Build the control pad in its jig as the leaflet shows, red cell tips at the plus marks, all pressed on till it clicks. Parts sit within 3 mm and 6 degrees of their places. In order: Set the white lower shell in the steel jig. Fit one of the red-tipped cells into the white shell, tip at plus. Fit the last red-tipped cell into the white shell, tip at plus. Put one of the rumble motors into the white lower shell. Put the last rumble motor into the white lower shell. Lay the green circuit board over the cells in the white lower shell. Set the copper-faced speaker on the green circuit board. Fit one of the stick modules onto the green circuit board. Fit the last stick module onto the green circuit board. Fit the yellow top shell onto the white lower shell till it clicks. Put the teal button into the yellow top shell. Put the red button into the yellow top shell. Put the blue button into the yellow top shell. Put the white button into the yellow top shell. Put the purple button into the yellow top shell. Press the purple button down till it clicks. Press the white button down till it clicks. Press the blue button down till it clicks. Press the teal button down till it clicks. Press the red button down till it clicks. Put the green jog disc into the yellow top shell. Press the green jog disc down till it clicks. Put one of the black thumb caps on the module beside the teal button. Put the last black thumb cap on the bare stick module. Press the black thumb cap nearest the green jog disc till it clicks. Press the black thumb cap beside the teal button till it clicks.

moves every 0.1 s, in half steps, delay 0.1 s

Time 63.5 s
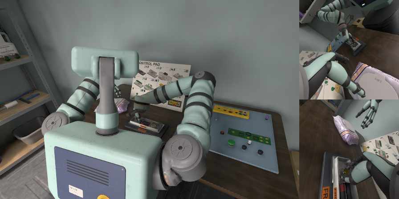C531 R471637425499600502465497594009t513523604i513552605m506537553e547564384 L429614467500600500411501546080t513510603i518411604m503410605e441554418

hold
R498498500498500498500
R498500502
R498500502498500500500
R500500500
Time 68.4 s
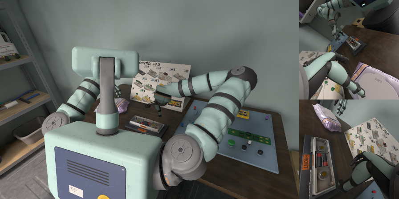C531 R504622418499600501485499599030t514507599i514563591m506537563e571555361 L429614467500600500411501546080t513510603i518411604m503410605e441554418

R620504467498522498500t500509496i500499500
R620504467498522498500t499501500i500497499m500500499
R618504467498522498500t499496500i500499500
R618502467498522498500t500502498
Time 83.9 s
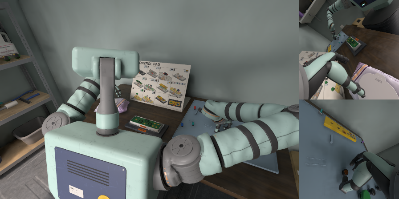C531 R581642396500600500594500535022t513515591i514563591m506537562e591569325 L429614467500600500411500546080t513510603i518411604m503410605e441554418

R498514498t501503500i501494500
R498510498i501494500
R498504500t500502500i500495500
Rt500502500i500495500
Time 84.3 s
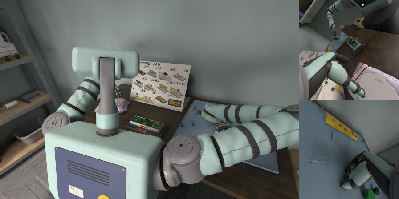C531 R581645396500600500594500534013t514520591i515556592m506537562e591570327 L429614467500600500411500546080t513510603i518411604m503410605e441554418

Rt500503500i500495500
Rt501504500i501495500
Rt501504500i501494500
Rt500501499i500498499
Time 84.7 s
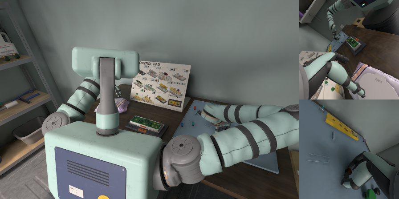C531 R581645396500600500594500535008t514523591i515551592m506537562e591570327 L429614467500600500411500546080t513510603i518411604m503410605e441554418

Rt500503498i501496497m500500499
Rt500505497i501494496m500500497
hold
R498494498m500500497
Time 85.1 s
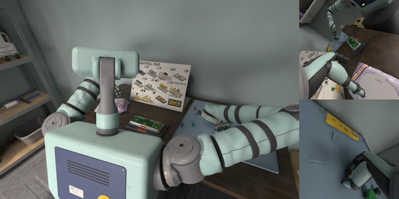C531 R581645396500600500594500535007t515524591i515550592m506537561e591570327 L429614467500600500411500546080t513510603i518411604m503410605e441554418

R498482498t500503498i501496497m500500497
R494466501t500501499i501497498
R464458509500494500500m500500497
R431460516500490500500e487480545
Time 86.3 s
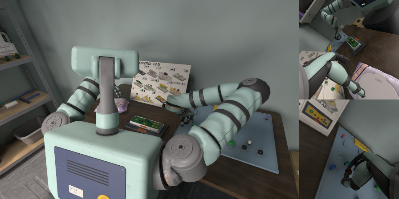C531 R536635408500600500583500556007t515524591i516551592m506537555e576563360 L429614467500600500411500546080t513510603i518411604m503410605e441554418

R382490529500480500500
R382490531502480502500
R384490531502482502500
R386492529502482502500
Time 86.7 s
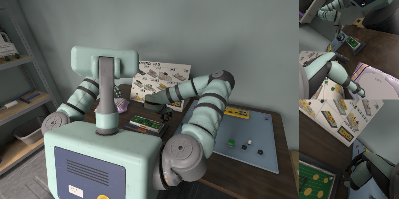C531 R509633415501600500574500567007t515524591i515550592m506538553e557562378 L429614467500600500411500546080t513510603i518411604m503410605e441554418

R395496527500484502500
R414504523500486502500
R447514514502490502500
R479520507
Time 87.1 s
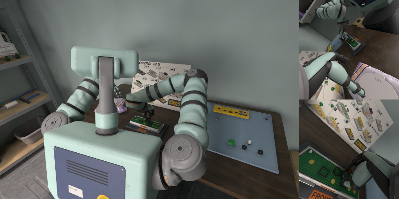C531 R486633421501600499566500575007t515524591i515550592m506538553e538563387 L429614467500600500411501546080t513510603i518411604m503410605e441554418

R496514501
Rt499501499i500496498
Ri500497498m500499501
Rm500499502
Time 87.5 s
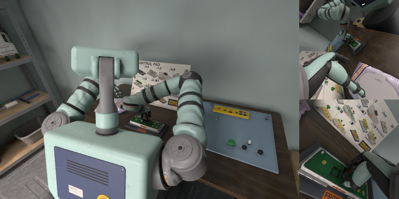C531 R483637422500600500564500577007t515524591i515550592m506538553e536565388 L429614467500600500411501546080t513510603i518411604m503410605e441554418

Rt500501499m500499503
hold
R502498498
R505498497
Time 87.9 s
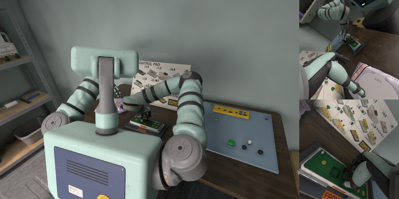C531 R483637422500600500564500577007t514524590i515551592m506537555e536565388 L429614467500600500411501546080t513510603i518411604m503410605e441554418

hold
hold
hold
R500498498499500496500
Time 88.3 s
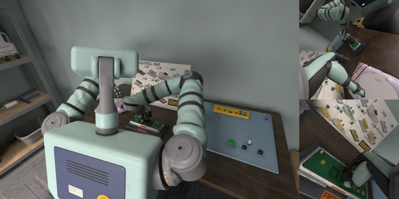C531 R484637422500600500564500577007t514524590i515551592m506537556e536565388 L429614467500600500411501546080t513510603i518411604m503410605e441554418

R500500498499500492500
R500500498
R500502498
hold
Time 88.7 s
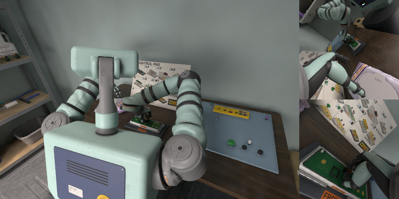C531 R484637422503600500564498577007t514524590i515551592m506537556e534564389 L429614467501600500411501546080t513510603i518411604m503410605e441554418

hold
hold
R500496498t500501500i500499500
Rt500499500i500501500
R500496498t500498500
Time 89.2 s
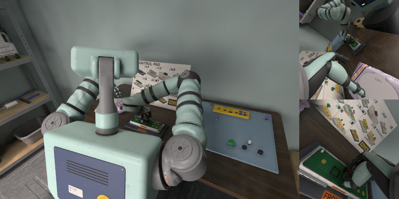C531 R484637422503600500564498577007t514524591i515551592m506537556e534565389 L429614467500600500411501546080t513510603i518411604m503410605e441554418

R500490498t500497500i500502500
R501480496t500497500i500503500
R501466496i499505500m500500501e507490495
R500456498t500501500m500500504e509488493
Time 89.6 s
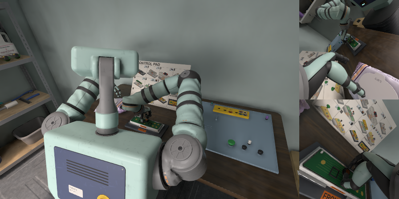C531 R484636422503600500564498577011t514521591i515553592m506537556e534563388 L429614467500600500411501546080t513510603i518411604m503410605e441554418

R500462498m500500505e507486493
R502476498
R500488498m499500503
hold
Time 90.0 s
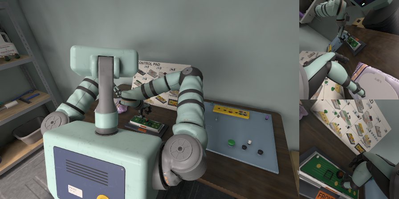C531 R484629422503600500564498577012t514522591i514557592m506537560e535560387 L429614467500600500411501546080t513510603i518411604m503410605e441554418

R500496498
hold
hold
hold
Rt500499501i500501502m500500501
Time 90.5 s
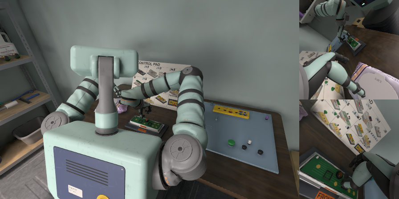C531 R484628422503600500564498577012t514522591i514557592m505537562e535559387 L429614467500600500411501546080t513510603i518411604m503410605e441554418

Rt500494506i499507508m500501508
Rt500483513i500519513m499512530
Rt500475512i502526510m498531540
Rt500473506i504521504m499549532
Rt498483500i503510500m500537514
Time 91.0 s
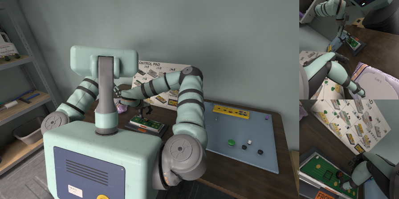C531 R484628422503600500564498577041t514507603i514576605m504546591e535560387 L429614467500600500411501546080t513510603i518411604m503410605e441554418

Rt498492499i502506499m500523502
Rt499497499m500511499
Rm500507500
R500492498t500508501i501493501m500494500
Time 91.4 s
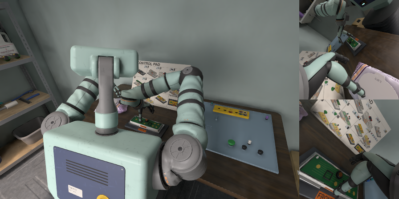C531 R484628422503600500564498577081t513490603i517589604m503586605e535560387 L429614467500600500411501546080t513510603i518411604m503410605e441554418

R502478498t500514501i500488501m500487500
R514468490500504500500t500516501i500488501
R543468472500514500500t500513500i500488500m500488500
R573476456500524500500t500513500i500488500m500488500
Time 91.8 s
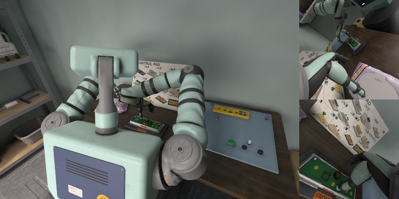C531 R485625421503600499565498576063t513502604i517578605m503577605e536557385 L429614467501600500411501546080t513510603i518411604m503410605e441554418

R593490443500532502500t500507500i500489500m500488500
R605502437500538502500t500506500i500496500m500495500
R609508433500538500500t500504500i500495500m500496500e583508456
R609510433498538500500t500501500i500498500m500499500e587514448
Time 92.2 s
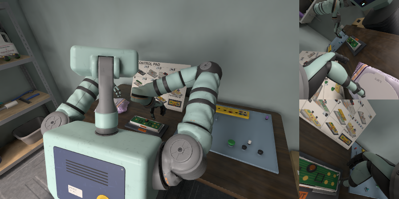C531 R504622411501600500580499560040t513513604i517566606m503565605e551553377 L429614467500600500411501546080t513510603i518411604m503410605e441554418

R607508433498540500500t500499500i500499500
R607508433500540500500t500501500i500498500
R605508435500538500500t500506499i500496499m500498499
R598514438500536500500t500502500i500499500m500499500
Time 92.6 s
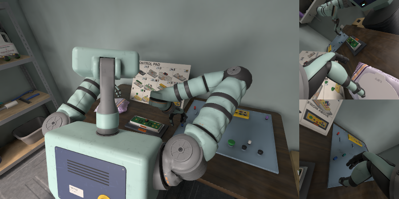C531 R527625397500600500594500534037t513514604i517564606m503564605e569555364 L429614467501600500411501546080t513510603i518411604m503410605e441554418

R583524448500530500500
R562534461500522498500
R532536478498512498500
R509530493
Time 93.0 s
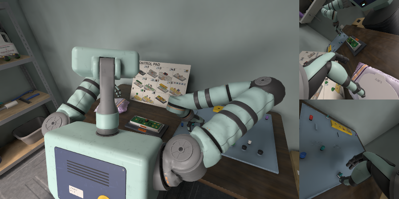C531 R545630386499600500599501513034t513516604i517563605m504563605e581559348 L429614467500600500411501546080t513510603i518411604m503410605e441554418

hold
R498502498
hold
hold
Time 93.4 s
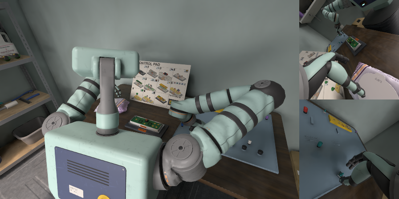C531 R547635385500600499599500511034t513516604i517563606m504563605e582562349 L429614467500600500411501546080t513510603i518411604m503410605e441554418

R498496500
Rt500501500i500498500m500499500
R500506500t500504500i500494500m500495500
R500518498500502500500t500505500
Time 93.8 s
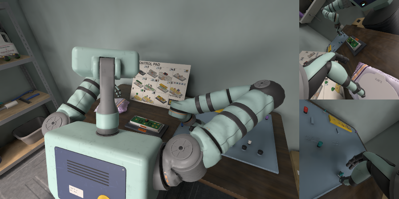C531 R547635385500600500599500511033t513516604i517562606m504562605e582562349 L429614467500600500411501546080t513510603i518411604m503410605e441554418

R498524498i500494500m500495500
R498526498t500504500i500494500m500495500
R500520498502500500500t500504500i500494500m500495500
R500510498t500504500i500494500m500495500
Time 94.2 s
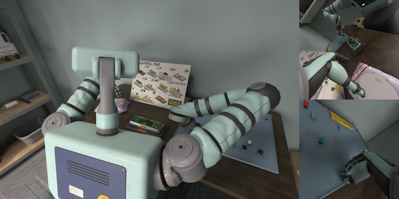C531 R547641385500600499599500510021t513521605i517554606m504556605e582565352 L429614467500600500411500546080t513510603i518411604m503410605e441554418

R498502498t500504500i500494500m500495500
Rt500504500i500494500m500495500
Rt499500500i500499499m500495500
Rt500503499i500496498m500500499
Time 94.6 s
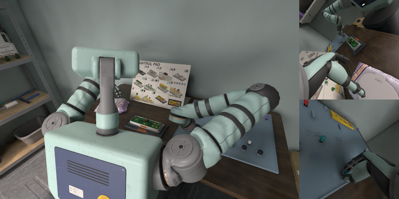C531 R547642385500600500599500511013t513524605i518549606m504550606e582566353 L429614467500600500411500546080t513510603i518411604m503410605e441554418

Rt500509498i500493498m500499499
Rt501515496i500491497m500498498
Rt501516495i499490496m500496498
Ri499489496m500495498
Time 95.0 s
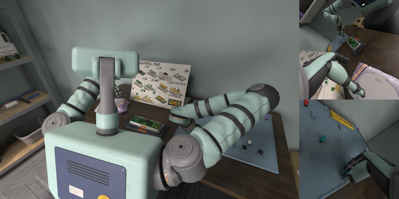C531 R547642385500600500599500511012t512525605i518548606m503550605e582566353 L429614467500600500411501546080t513510603i518411604m503410605e441554418

Rt502515495
hold
hold
hold
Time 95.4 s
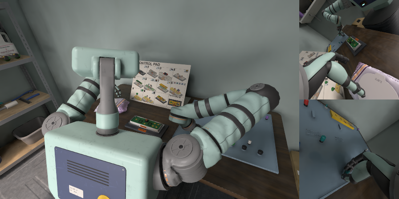C531 R547642385500600500599500511011t512525604i518548606m503550605e582566353 L429614467500600500411501546080t513510603i518411604m503410605e441554418

R496498497
hold
hold
R498480500
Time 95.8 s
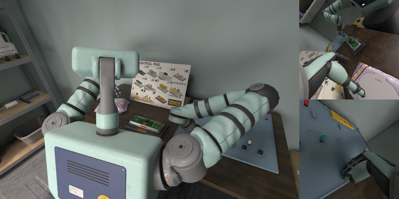C531 R546642385500600500599500510011t512525604i518548606m503550605e582566353 L429614467500600500411500546080t513510603i518411604m503410605e441554418

R491464503500496500500
R463456517498484500500
R430458534496468497500
R404468548496456497500
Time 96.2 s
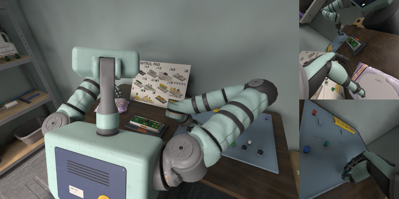C531 R541635388500600499598500519011t512525604i518548606m503550605e580562354 L429614467500600500411500546080t513510603i518411604m503410605e441554418

R390478556496450497500
R384484557496446497500e426494578
R383486555496444497500e423500569
R384486555498446498500
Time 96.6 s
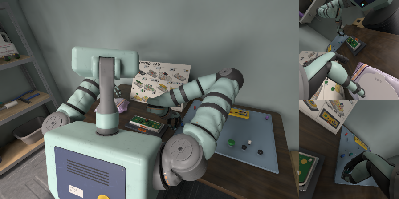C531 R517631400504600496584499555011t512525604i518548606m503550605e564558371 L429614467500600500411500546080t513510603i518411604m503410605e441554418

R386488556498446498500
R395492553498450498500
R408500545500456500500
R441512528500472500500t503515496
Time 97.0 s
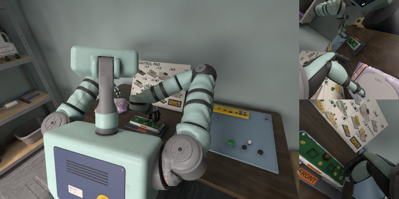C531 R494629412509600496557498582011t512525604i518548606m503550605e546557382 L429614467500600500411501546080t513510603i518411604m503410605e441554418

R474522512500486500500
R493516503
hold
R502498498502500502500
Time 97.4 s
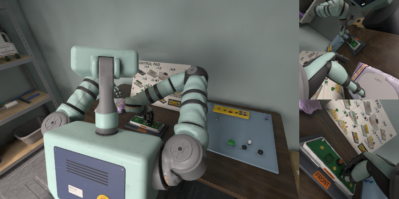C531 R488633415509600497549499587011t513525605i518548606m503550605e540559385 L429614467500600500411501546080t513510603i518411604m503410605e441554418

hold
hold
R502496498501504504500
R504498499503506509500
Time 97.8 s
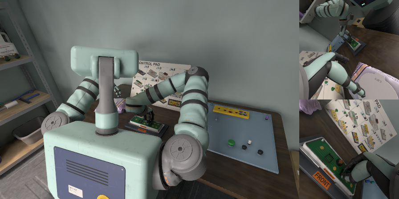C531 R488633415508600497549499587011t513525605i518548606m503550605e540560385 L429614467500600500411501546080t513510603i518411604m503410605e441554418

R504498499503504507500
R502498498
R498500498
R498502498
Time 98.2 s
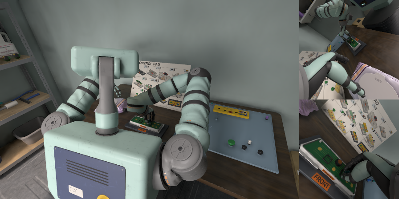C531 R488633415504600498552499586011t513525605i518548606m503550605e542561385 L429614467500600500411501546080t513510603i518411604m503410605e441554418

R496500497
R493498495502500502500
R499498496505500509500
R507498497508500515500e539524494
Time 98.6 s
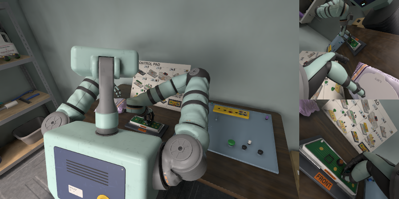C531 R487634415503600499552499586011t513526605i518549606m503550605e542561385 L429614467500600500411501546080t513510603i518411604m503410605e441554418

R504498499506500511500
R502498498
hold
hold
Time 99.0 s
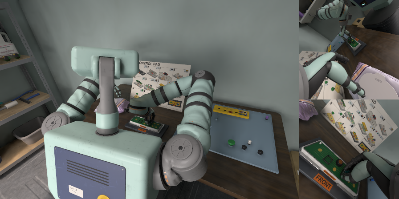C531 R488634415497600503552499586011t514525605i518549606m503550605e546564384 L429614467500600500411501546080t513510603i518411604m503410605e441554418

Rt501512496i499490496m500497499
Rt500505499i500496499m500499500
Rt500499500i500501500m500501500
Rt500499500i500502500
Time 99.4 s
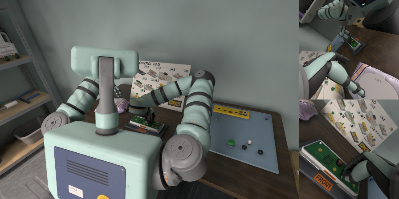C531 R488634415497600503552499586012t513524605i518549606m503550605e546564384 L429614467500600500411501546080t513510603i518411604m503410605e441554418

Rt500499500i500502500m500502500
Rt500498500i500502500m500503500
Rt500496500i500504500m500504500
Rt500497500
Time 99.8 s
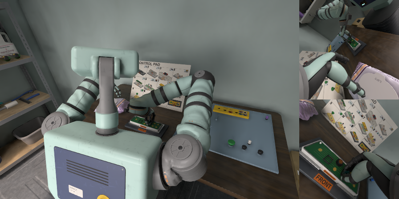C531 R488634415497600503552500586017t513522605i518551606m503552605e546564384 L429614467500600500411501546080t513510603i518411604m503410605e441554418

Rt500501499i500505499
Ri500503499m500501500
R500496498i500501500
R500490498
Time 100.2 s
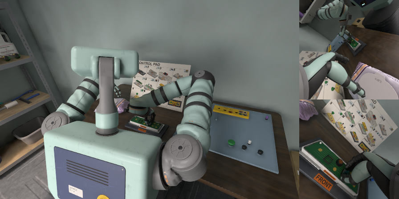C531 R488634415497600503552500586021t513522604i518556605m503555605e546564384 L429614467500600500411501546080t513510603i518411604m503410605e441554418

R500482498
R500480498
R500480498
R500486498
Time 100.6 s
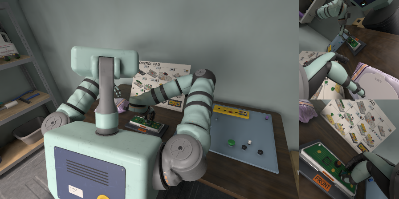C531 R488631415497600503552500586020t513523604i518556606m503555605e546562384 L429614467500600500411501546080t513510603i518411604m503410605e441554418

hold
hold
R502482498t499498500i500503499m500503500
R508468501t499493500i500507499m500507500
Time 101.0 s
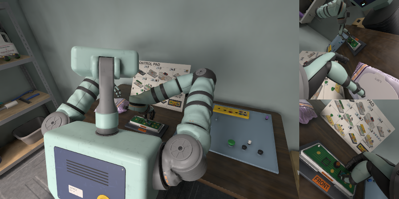C531 R488630415497600502552500586020t513523604i518556606m503555605e547561383 L429614467500600500411501546080t513510603i518411604m503410605e441554418

R534466513
R567470528500502500500i500504500
R593484540500506500500
R606496546500506500500
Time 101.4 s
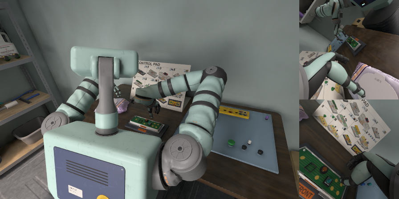C531 R498623420497600502552500585033t512516604i518562605m503562605e554558378 L429614467501600500411501546080t513510603i518411604m503410605e441554418

R610502547500506498500
R610504547500506498500
R608504547500506498500
R608502549500506498500
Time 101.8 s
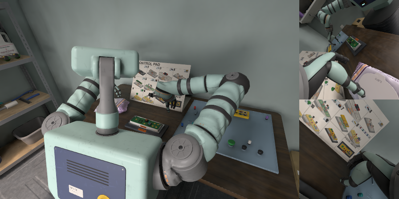C531 R522624431497600502556500583034t512516604i518562605m503562605e568561369 L429614467500600500411501546080t513510603i518411604m503410605e441554418

R608502549500506498500
R608504549500506498500
R608504549500506498500
R608502549500506498500
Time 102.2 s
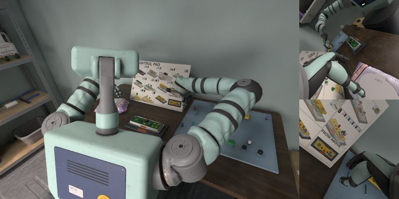C531 R547626442498600501560501580034t512516604i518562605m503562605e576566362 L429614467500600500411501546080t513510603i518411604m503410605e441554418

R608502549500504498500
R606502548500504498500
R604504548500506498500
R600506547502506498500
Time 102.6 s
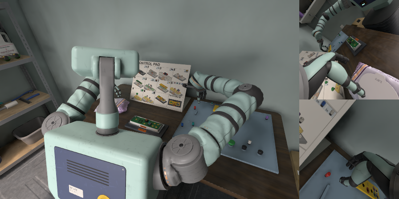C531 R571627453499600500563501578034t512516604i518562605m503562605e578570362 L429614467500600500411500546080t513510603i518411604m503410605e441554418

R591512542502506498500
R574520533
R541524520
R511526508
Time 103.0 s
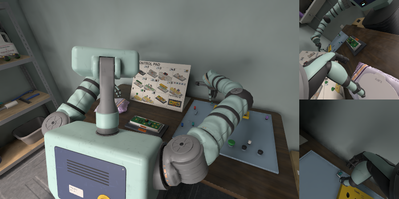C531 R590631461499600500565501576034t512516604i518562605m503562605e575577368 L429614467500600500411500546080t513510603i518411604m503410605e441554418

R498516502
R496502499500502498500
hold
hold
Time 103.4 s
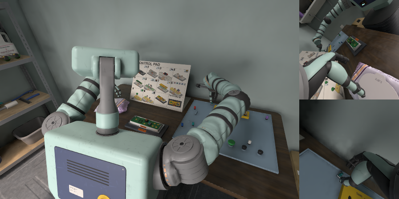C531 R591635462500600500566500575034t512516604i518562605m503562605e574580369 L429614467500600500411500546080t513510603i518411604m503410605e441554418

hold
hold
R497496495
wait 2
R496496497
